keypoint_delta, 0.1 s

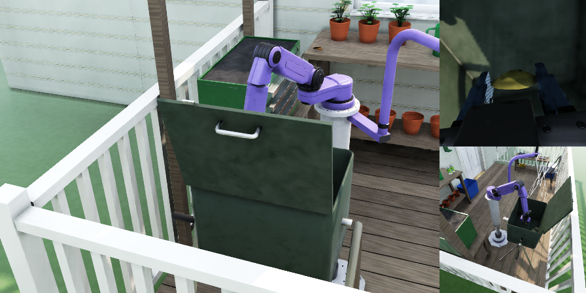R 88 1009 1330, 18 98 -11, 51 0 86, 59. Camera 1826, -3 52 86, 100 6 0

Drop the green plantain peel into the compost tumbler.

R501503500504500509494500492
